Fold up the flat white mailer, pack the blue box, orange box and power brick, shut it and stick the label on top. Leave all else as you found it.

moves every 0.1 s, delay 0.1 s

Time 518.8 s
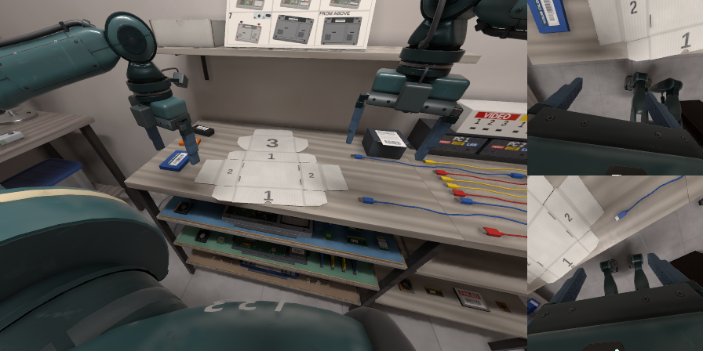C541 R556546324499600500587501451110e593502259 L447558337500600501587501451110e386522297 E529540

hold
R500498500 L500498500
R500493500e500493500 L500493500e500493500
R500485500e500485500 L500486500e500486500
R500479500e500480500 L500479500e500479500
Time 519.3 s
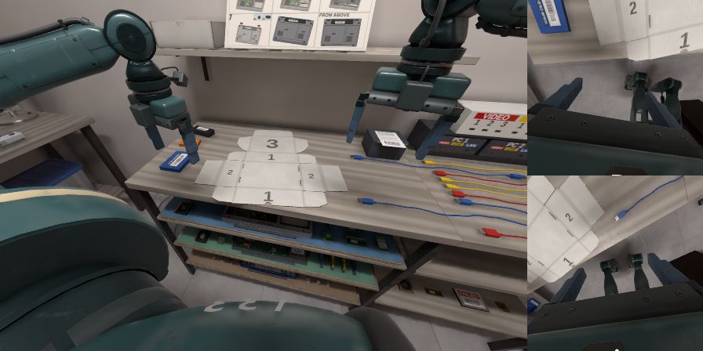C541 R556545324499600500587501451110e593502259 L447557337500600501587501451110e386521297 E529540

R500475500e499478500 L500475500e501475499
R500475500e499478500 L500475500e501475499
R500478500e500479500 L500478500e500478500
R500479500e500478500 L500479500e500479500
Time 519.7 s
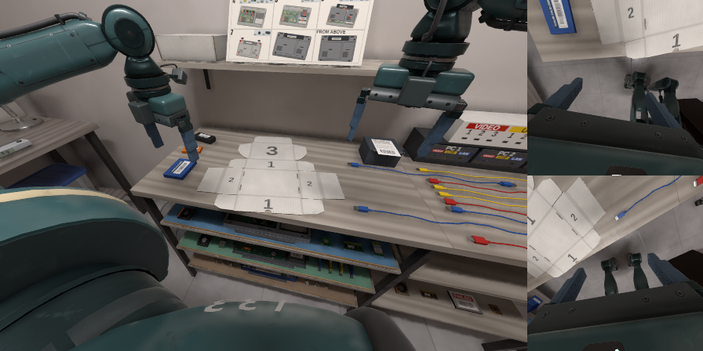C541 R557544324499600500587501451110e593503259 L447556337500600501587501451110e387521297 E529540

R500480500e500479500 L500480500e500479500
R500481500e500480500 L500480500e500480500
R500480500e500480500 L500480500e500480500
R500480500e500480500 L500480500e500480500
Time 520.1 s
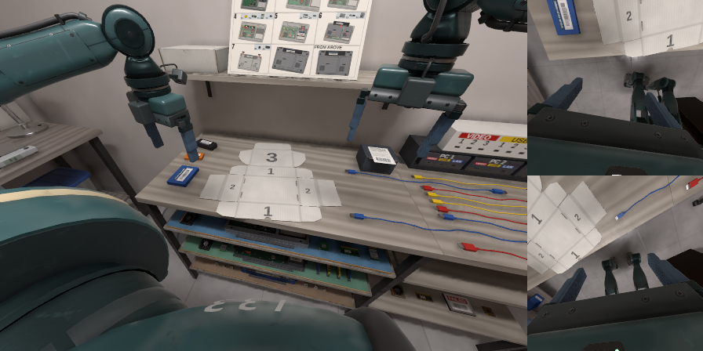C541 R556544324499600500587501451110e593503259 L447556337500600501587501451110e387521297 E529540

R500480500e500480500 L500481500e500481500
R500482500e500481500 L500481500e500481501
R500485500e501482500 L500485500e499484501
R500491500e502486500 L500491500e499490502
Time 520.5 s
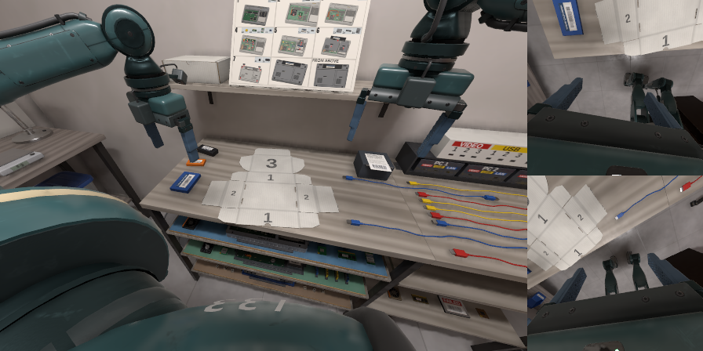C541 R556544324499600500587501451110e593501259 L447556337500600501587501451110e387520297 E529540

hold
hold
hold
hold
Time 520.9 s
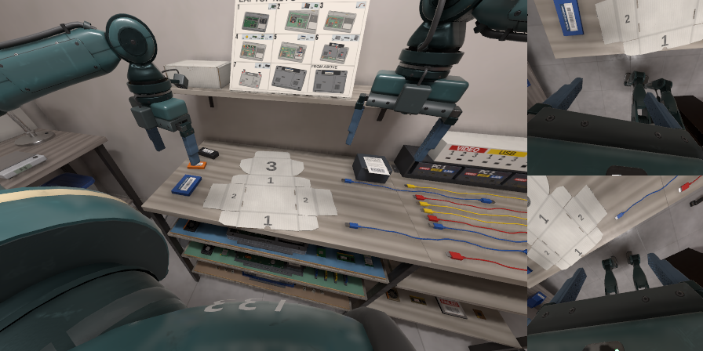C541 R557546324499600500587501451110e593502259 L447558337500600501587501451110e386522297 E529540

hold
hold
R498500501500501501500
R493501501501502504500
R488502502501504507500
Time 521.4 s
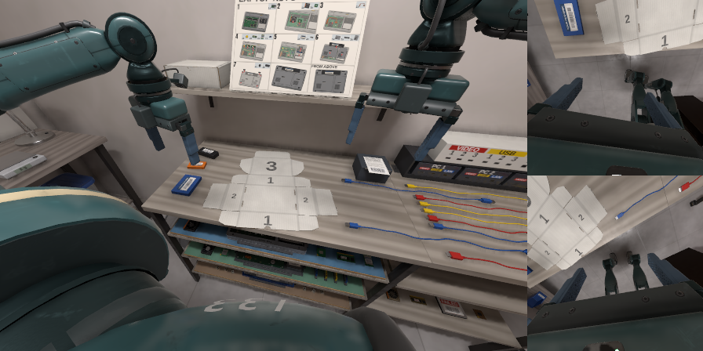C541 R556546324499600500587501451110e593502259 L447558337500600501587501451110e386522297 E529540

R484502502501506510500e502502499
R479502503502508512500e503501498
R473500503502511515500e505503498
R469498504500513519500e506505499
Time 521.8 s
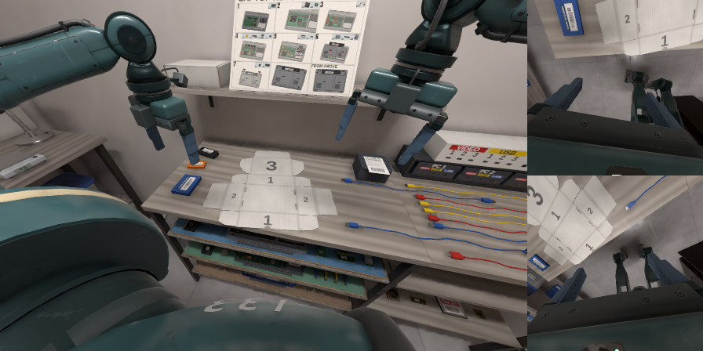C541 R549546325485599503581514444110e594503258 L447558337500600501587501451110e386522297 E529540

R466495504499515522500e506506499
R462491505497518524500e507506497
R460487505495520527500e507507498
R460481505492522530500e509508497
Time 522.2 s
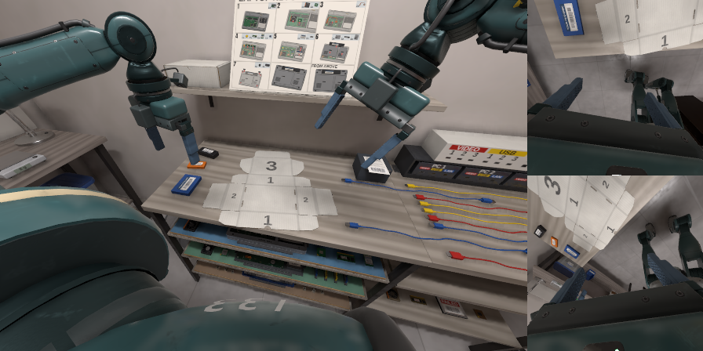C541 R534544326456590508558535427110e597505258 L447558337500600501587501451110e386522297 E529540

R462475506489524533500e510509497
R466468509485526535500e510509497
R471464511481527537500e510510497
R478460514476527539500e510510496
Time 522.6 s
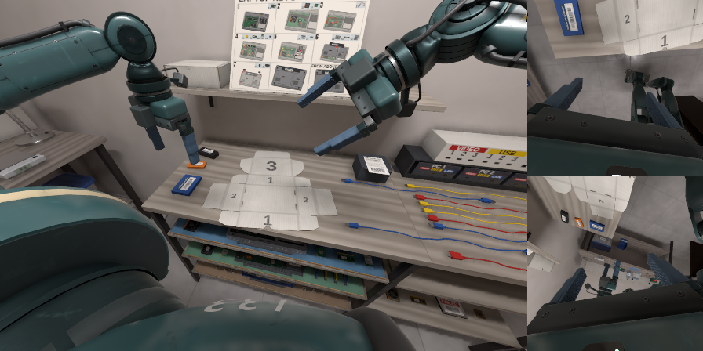C541 R518534329424562517509537407110e600509257 L447558337500600501587501451110e386522297 E529540

R487458517472527541500e510511496
R497459521469528543500e511512495
R507463524465527544500e511512495
R517468527462526545500
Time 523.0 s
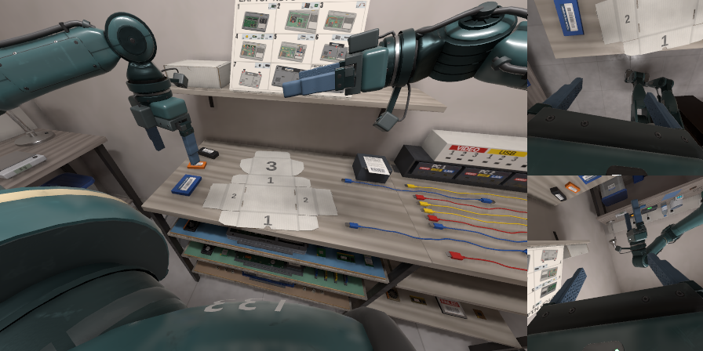C541 R512516336409520536461486409110e605513255 L447558337500600501587501451110e386522297 E529540

R526477530460525547500
R535489530458524548500
R541502529457524548500
R545515525456524547500
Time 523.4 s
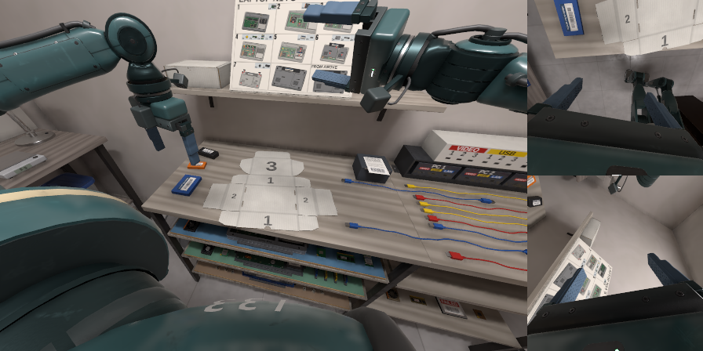C541 R522507349425492566471415457110e609519253 L447558337500600501587501451110e386522297 E529540

R546529519456524547500
R545541513457525546500e509513493
R544551505458526543500e508511493
R543558495460527540500e508511492
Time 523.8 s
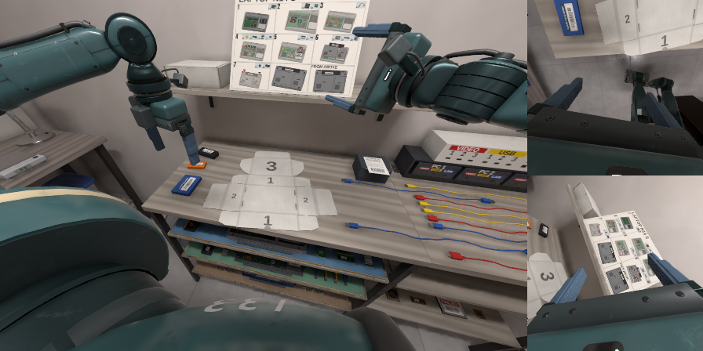C541 R542518357457504590535408521110e613524250 L447558337500600501587501451110e386522297 E529540

R542562485461528536500
R540564477462529532500
R538563469464529527500
R534561462466529523500 L500500500
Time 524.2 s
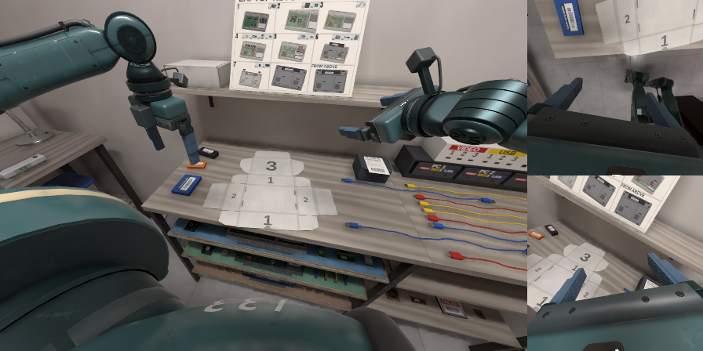C541 R560544352484543589586462534110e617529246 L447558337500600501587501451110e386522297 E529540

R530555457468528519500e508514489
R525549453470526516500e508515488
R520543450471524513500e506513490
R516536450473522510500e505511491
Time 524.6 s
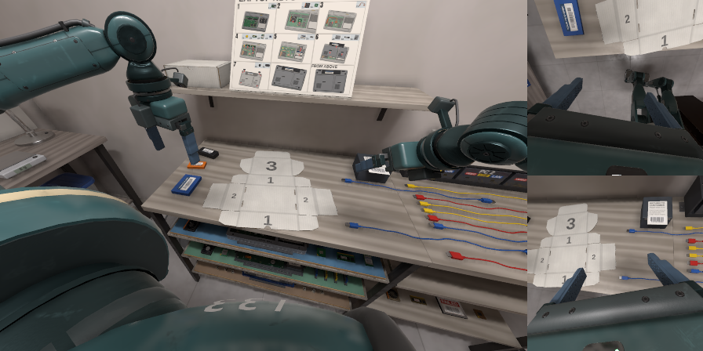C541 R573568333497578562600501503110e621535240 L447558337500600501587501451110e386521297 E529540

R513529452475519508500e505508490
R511523454477517506500e504508492
R509517458480515504500e503507493
R507513463482512502500e504506492
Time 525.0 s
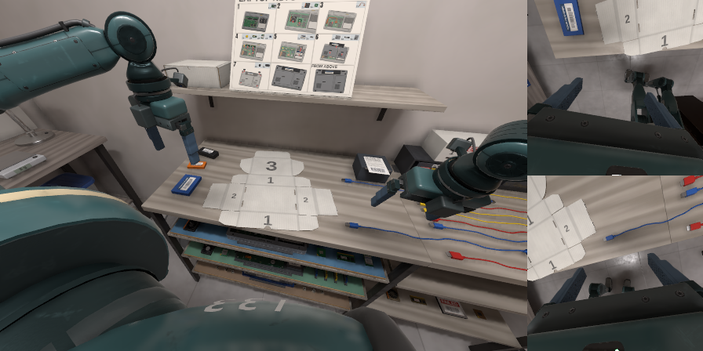C541 R579581314500594533596509474110e623539236 L447558337500600501587501451110e386522297 E529540

R505509468485510501500e502504495
R504506474488508501500e502503495
R503504480491506501500e502503495
R502503486493504501500e500503499
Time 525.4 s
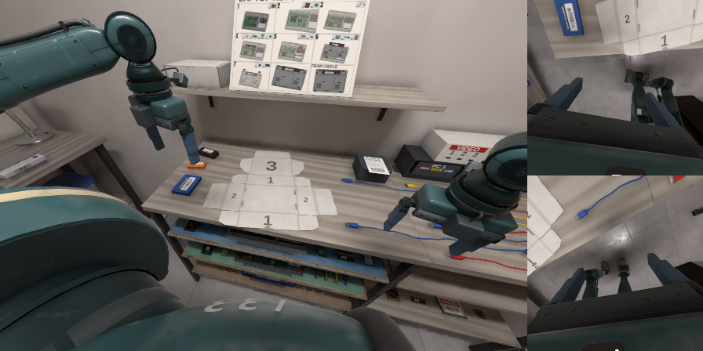C541 R581586299500600509590503456110e624541233 L447558337500600501587501451110e386522297 E529540

R501502493496502500500
hold
R500500500
hold
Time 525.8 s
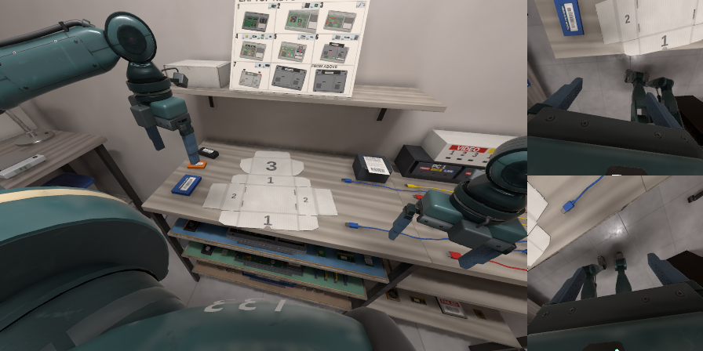C541 R582587293500600500587500451110e625542232 L447558337500600501587501451110e386522297 E529540

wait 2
L500502501500499499500
L501505501499498498500
L502509502498496497500
L503512503497495496500
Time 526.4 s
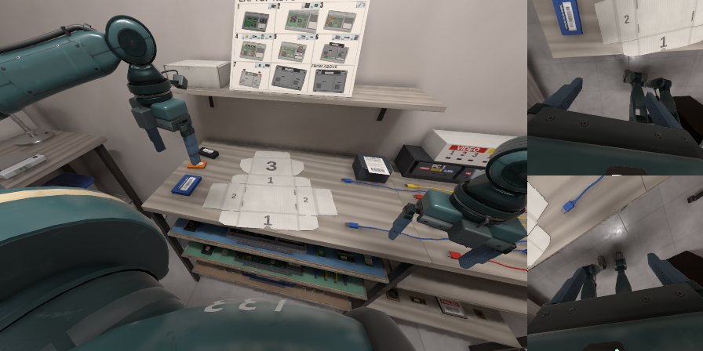C541 R582587294500600500587500451110e625542232 L448559337501600500588499452110e386523298 E529540

L505515504497495494500
L509519504496494493500
L515521503495494493500e504525511
L520522503494495494500e507533515
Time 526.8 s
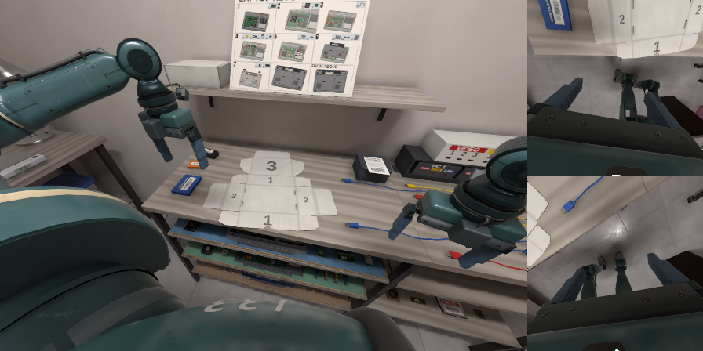C541 R582587294500600500587500451110e625542232 L451567339511599495591488461110e386532300 E529540

L525523503494496494500e511533518
L532524502495497495500e517529521
L539522500495499496500e521527524
L543519498495501497500e526523526
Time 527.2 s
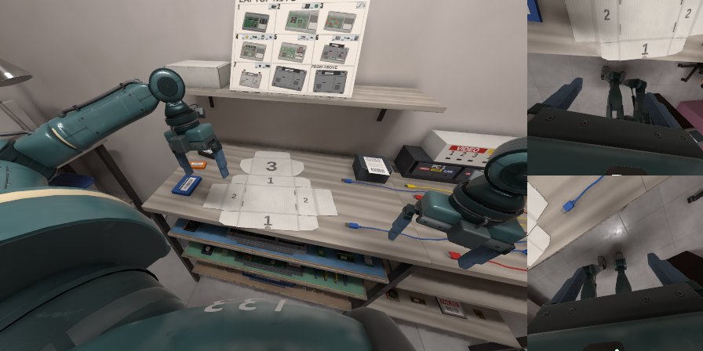C541 R582587294500600500587500451110e625542232 L461576340519597488592478467110e391546307 E529540

L546516497496502498500e530518527
L548513495498503500500e534513528
L548511493500504502500e538508528
L546508491502505503500e538500526
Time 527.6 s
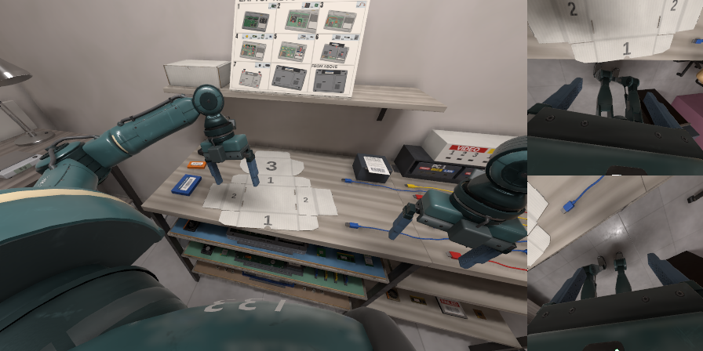C541 R582587294500600500587500451110e625542232 L483584339521596482590474466110e404554320 E529540

L542506490504505504500e537494523
L537504491505505506500e537490521
L533503492506505506500e536486518
L528502493507504506500e531485514
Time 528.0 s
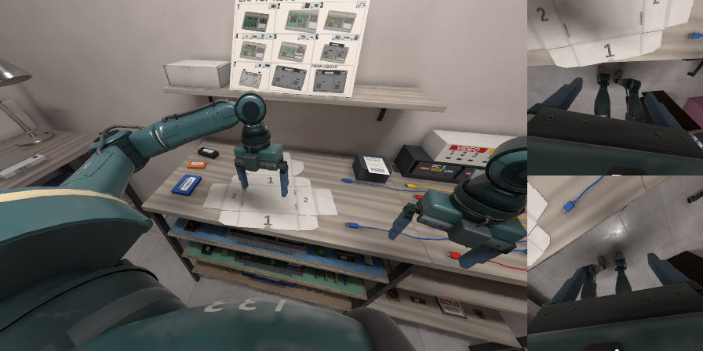C541 R582587294500600500587500451110e625542232 L499586335513598485589482459110e421552330 E529540

L522501495507503506500e528484511
L518501496507503505500e523486508
L514500497506502504500e520488506
L509500498505501503500e514490504
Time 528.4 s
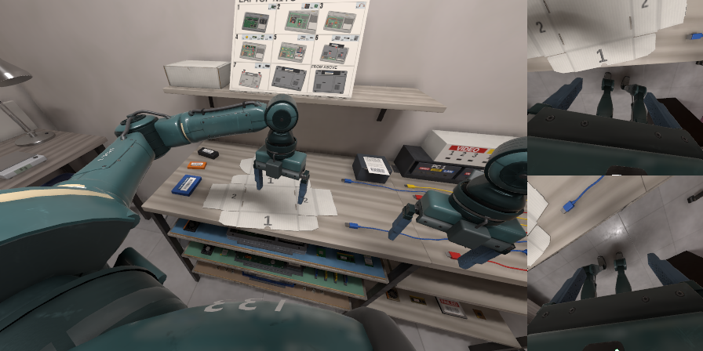C541 R582587294500600500587500451110e625542232 L510588333503600496588496452110e434546336 E529540

L505500499503501502500e509491502
L503499500
hold
L500501500500500500500
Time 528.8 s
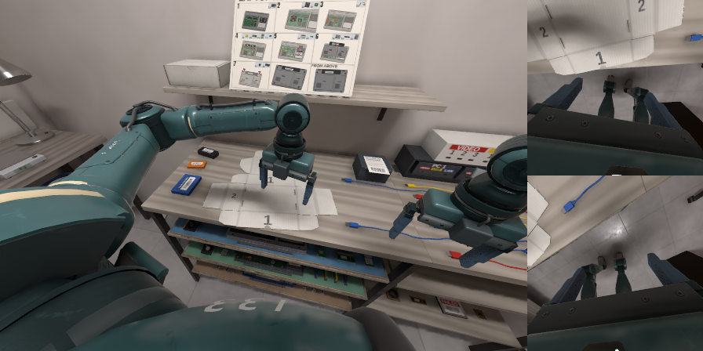C541 R582586294500600500587500451110e625542232 L513586333500600500587500451110e439541337 E529540

hold
hold
B501501502
B506506510
B514514521
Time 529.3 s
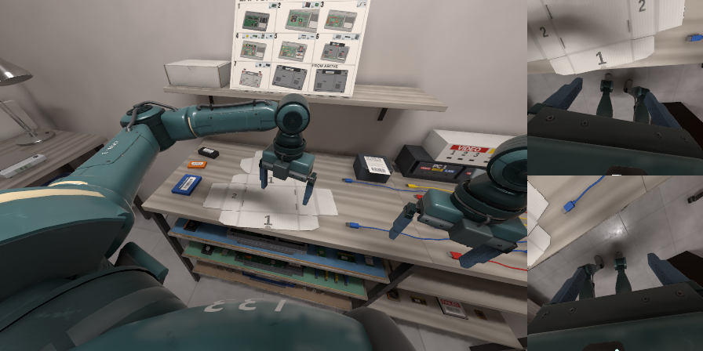C540 R582587294500600500587500451110e625542232 L512586333500600500587500451110e439542337 E529540

B521522532
B526528541
B530532547
B532534549
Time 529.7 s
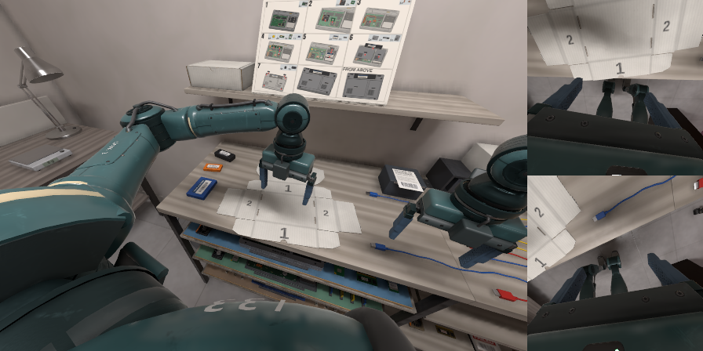C540 R582587294500600500587500451110e625542228 L512586333500600500587500451110e441542336 E529540

B531533548
B528530544
B524525538
B518519529
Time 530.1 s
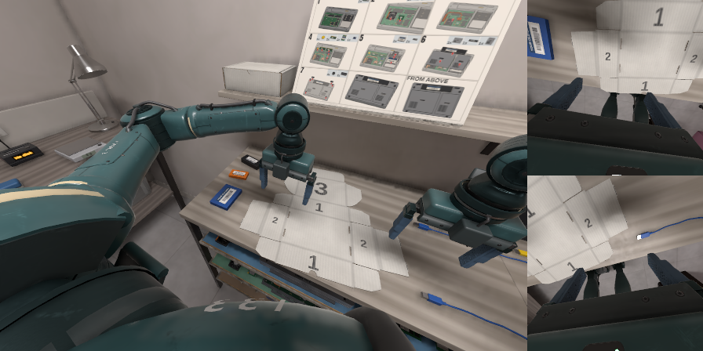C541 R582587293500600500587500451110e625542228 L513587332500600500587500451110e441542335 E529540

B511512519
hold
hold
hold
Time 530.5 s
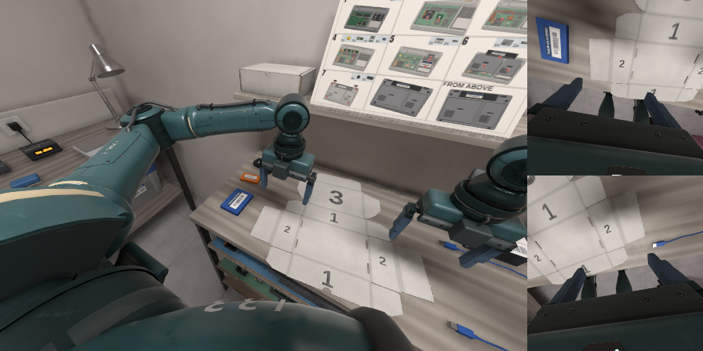C541 R582586293500600500587500451110e625542232 L513587332500600499587500451110e439542337 E529540

hold
hold
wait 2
E497500
E478503
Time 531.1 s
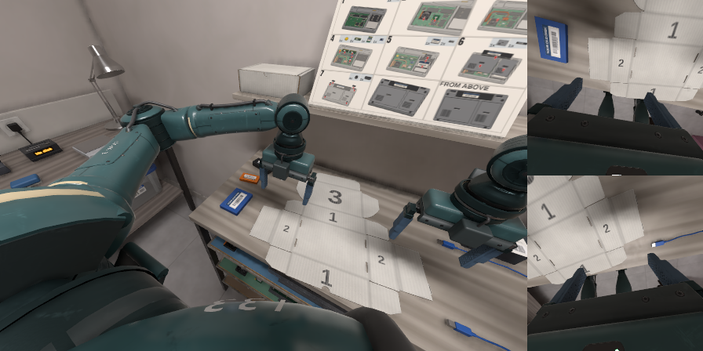C541 R582586294500600500587500451110e625542232 L513586333500600500587500451110e439542337 E529540

E448508
E418513
E403515
E408514
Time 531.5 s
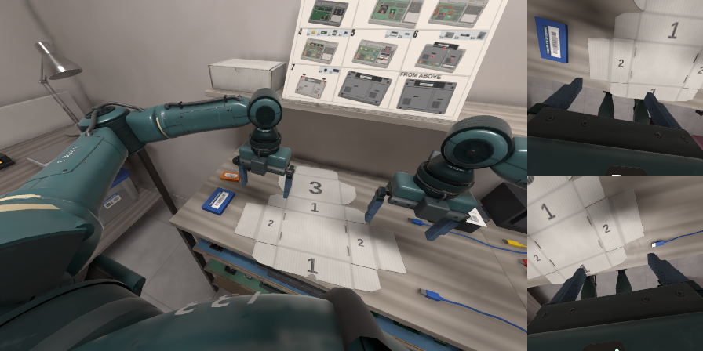C542 R570586307500600500595500467110e622541254 L494586333500600500594500467110e421541325 E519542

E435510
hold
hold
hold
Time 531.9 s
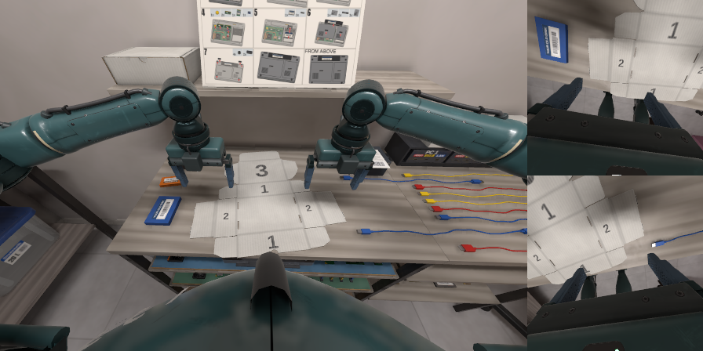C545 R541585326500600500600500499110e607540292 L461585327500600500600500499110e394540295 E501545

hold
hold
hold
R492512511500499500460 L502513504500499500460
R485524521500497500460 L503527508500497500460
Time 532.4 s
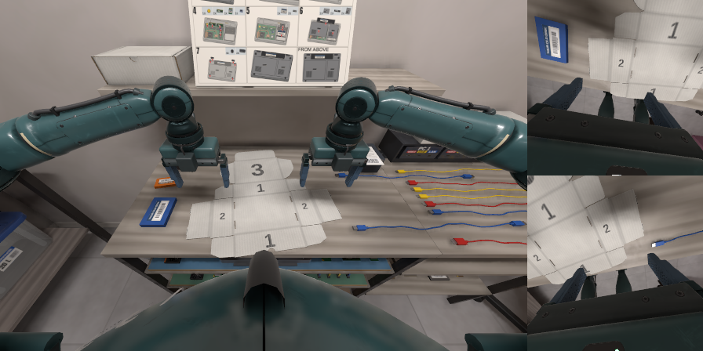C545 R539585327500600500600500501110e606540294 L459585327500600500600500501110e393540294 E500545

R482530525500497500460 L503534510500496500460
R482529526500497500460 L504532510500496500460
R482528525500497500460 L504531509500497500460
R481529525501497500460 L504532510500497500460
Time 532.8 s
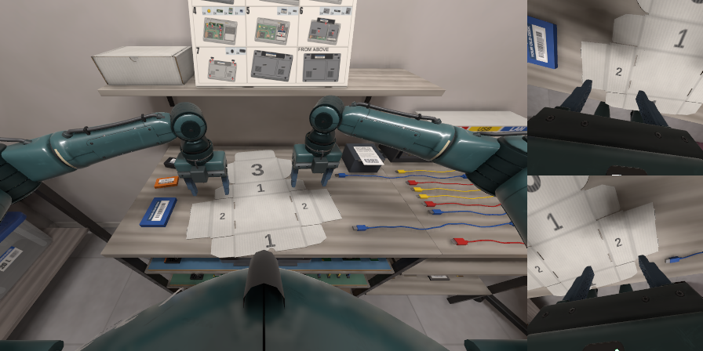C545 R531598338500600499600500505075e597545300 L461599331500600500600500506075e395546295 E500545

R481528525501497500460 L504531510500497500460
R482528525500497500460 L504531509501496499460
R482528525501497500460 L504531509501496499460e507512502
R482528525501497500460 L504531509500497500460e508510503
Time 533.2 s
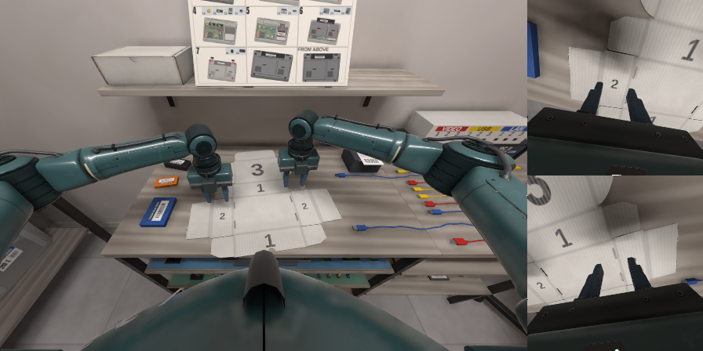C545 R523610349500600499600500510039e585551305 L462613335500600500599500511039e398552296 E500545

R483527524501497500465 L503526507500498500466
R485526521501497500500 L502520505500498500500
R491521513 L500515502
R496517505 L500512500
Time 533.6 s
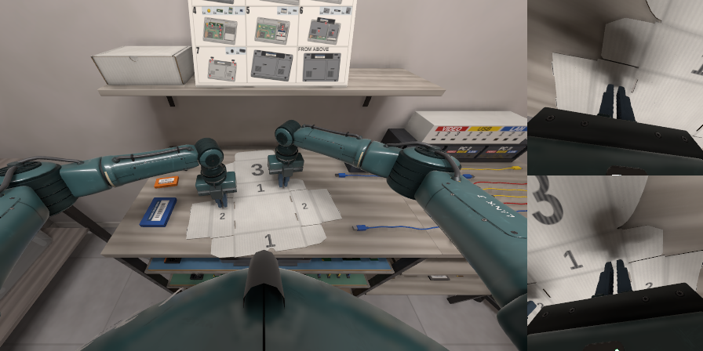C545 R516620358500600500599500514008e572556308 L463623337500600499599500514007e402557297 E500545

R499514501500500500500e495503500 L501510500
R500512500 L500510500
R500507500 L500506500
L500504500
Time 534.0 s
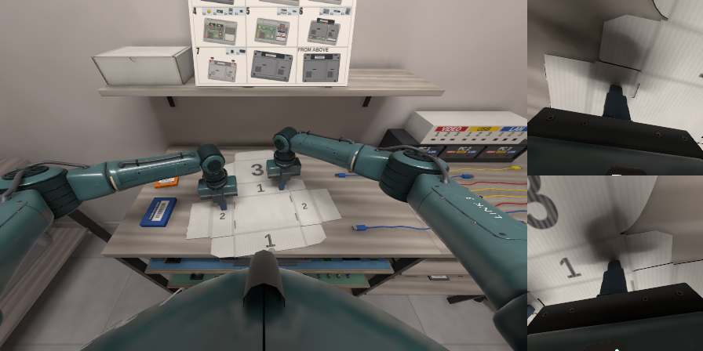C545 R515627359500600500599500514000e569558309 L463628338500600500599500515000e403559297 E500545

R500506500
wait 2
R500506500500499500500 L500505500
R500506499500500500500 L500506501
R504506495500504500500 L501506504500504500500
R508506489499509500500 L501506508500509500500
R511506485499512500500 L502506511500512500500
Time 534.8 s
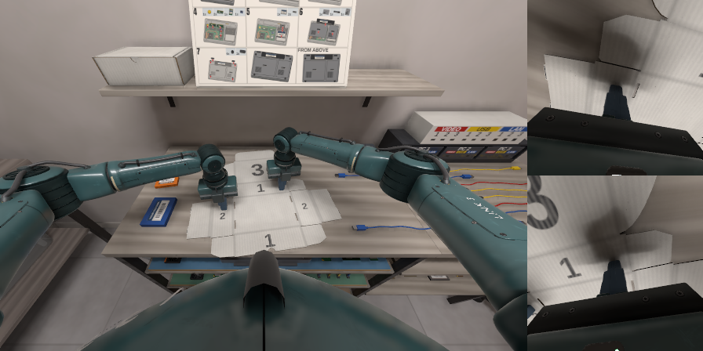C545 R516626359500600501599500512000e570558309 L463627338500600500599500512000e403559298 E500545

R511506486499512500500 L503506511500512499500
R508506490499508500500 L502506507500508499500
L501505503
L498497504
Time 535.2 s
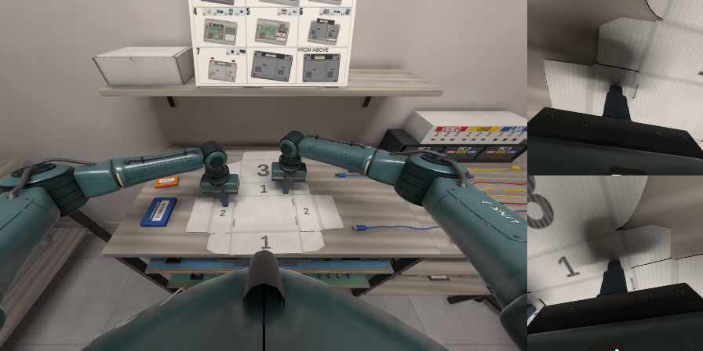C545 R519626355499600501600501497000e577559307 L464627342500600500600500497000e405559299 E500545

R502506498498500499500 L493489508
L481489520500499500500
R502506498 L471496531500498500500
L468502534500497500500
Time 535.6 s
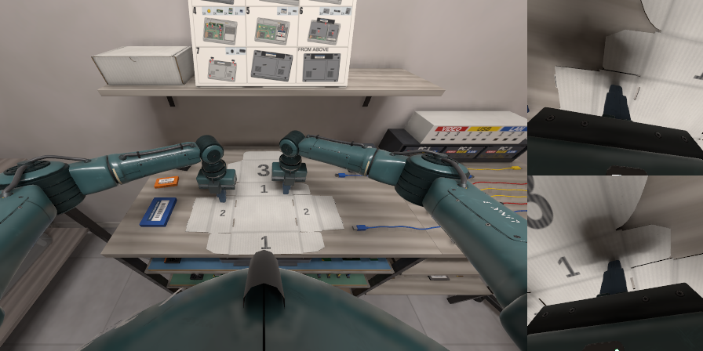C545 R519626354499600501600501497000e576559307 L460624346500600500600500497000e404557299 E500545

L472504529
L483509517500499500500e503499502
L495514506
L500510501
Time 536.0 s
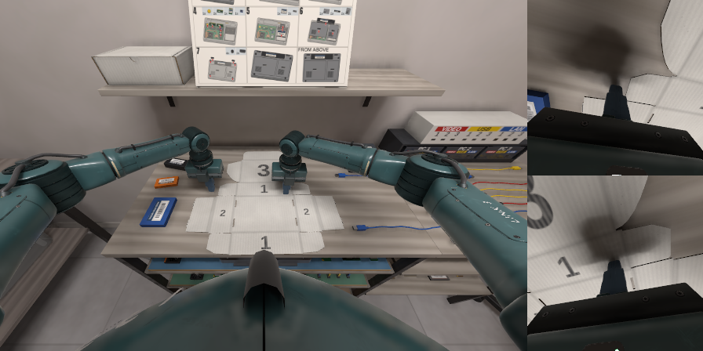C545 R519626354499600500600501497000e577559306 L448626357500600500600500501000e404557299 E500545

hold
hold
R502506498499497499500 L506502499500499500500
R502506498499494499500 L512501498500498500500
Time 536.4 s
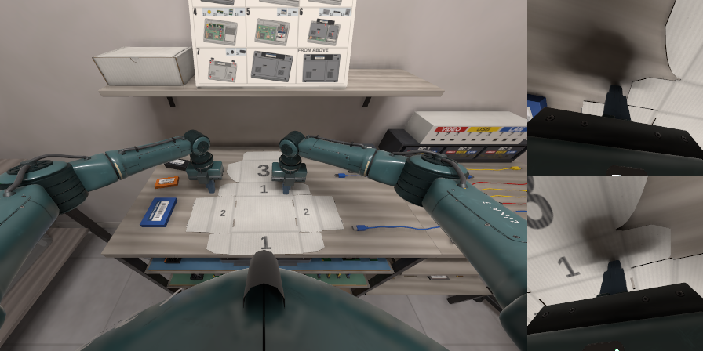C545 R519627354499600501600501497000e576559307 L448628357500600500600500501000e405557299 E500545

L516501498
L513500499499500499500
L508498499500500492500
L507495500500500484500
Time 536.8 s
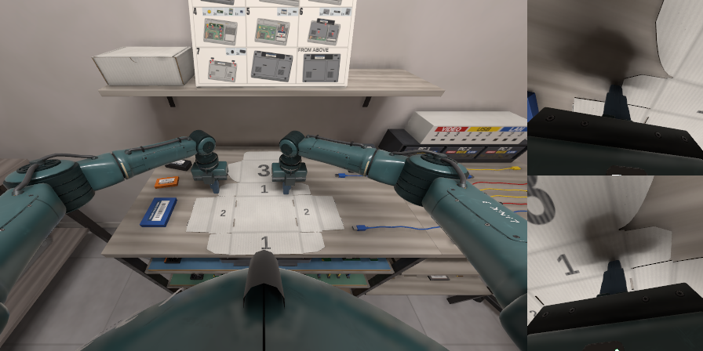C545 R519627354500600500600500502000e576559307 L453628357501600500600499502000e407558300 E500545

R501506499500499500500 L507491500500500481500
L509488500500500481500
R500506499 L512485500500500488500
L514484500500501496500
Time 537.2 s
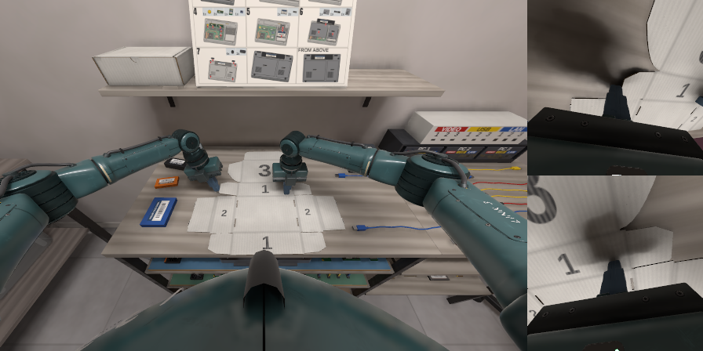C545 R520627354500600500600500503000e577559307 L454625357523597501597477503000e400560295 E500545

L518485500500501504500
L522487500500501510500
L531492499500501514500e530487521
L539499499499501514500
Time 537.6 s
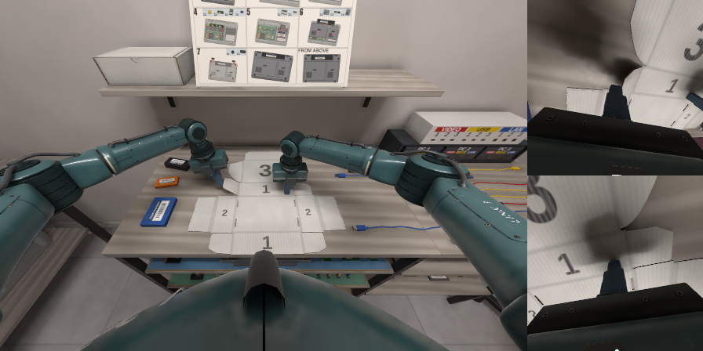C545 R520627354501600500600499503000e577559307 L460617358516599501599484503000e403556299 E500545

L538505500499500512500
L532506500500499508500
L524512500500500504500
R500504499 L517517501
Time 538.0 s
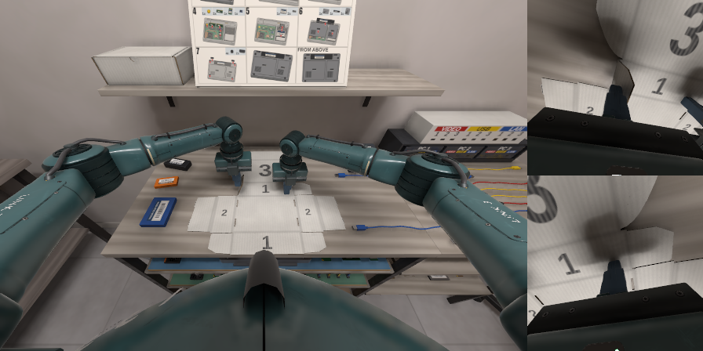C545 R520626354500600500600500503000e576559307 L475618357500600500600500503000e420554306 E500545

R505497500 L509519501500500500500
R513490500 L504517500
R529489503 L501513500
R541495504e528492492 L500509500
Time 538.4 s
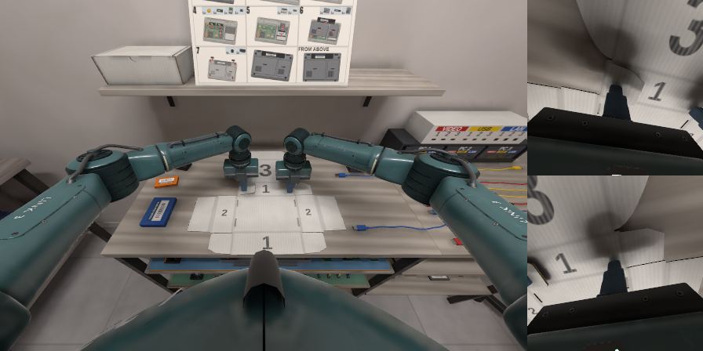C545 R524624354500600500600500503000e579558306 L479626357500600500600500503000e426558307 E500545

R547499506
R546501506
R541503505
R533505504
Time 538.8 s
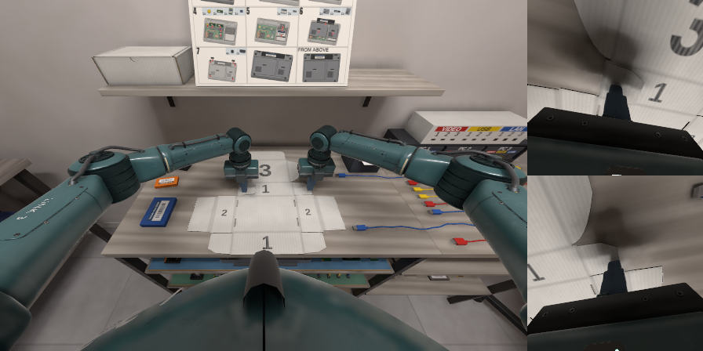C545 R544623357500600500600500503000e591556302 L479626357500600500600500503000e426558307 E500545

R518510503
R506513501
R500509500
hold
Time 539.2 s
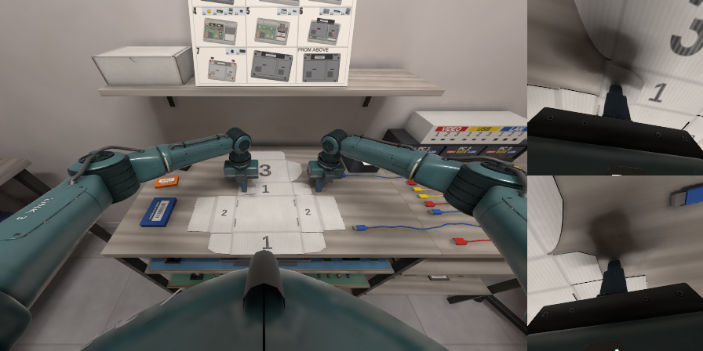C545 R550627357500600500600500503000e595557299 L479626357500600500600500503000e426558307 E500545

hold
R492502501
R485501501500501500500
R483501500
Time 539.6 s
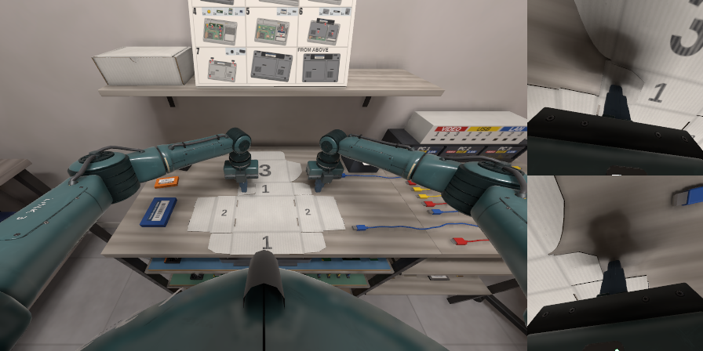C545 R549627358500600500600500502000e595557299 L479626357500600500600500503000e426558307 E500545

R487500500500500501500
R492498500500500508500
R492496500500500516500
R492492500499500519500
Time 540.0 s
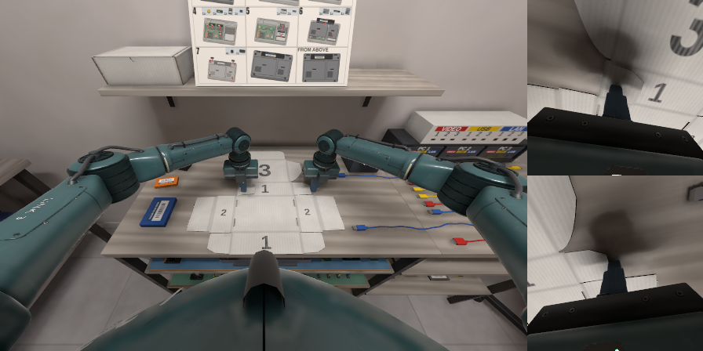C545 R545627357493600500600507502000e593558300 L479626357500600500600500503000e426558307 E500545

R490488500499500518500e513501491
R487485500500499512500e507498496
R484484500e500495502
R480485500500500497500 L503505499
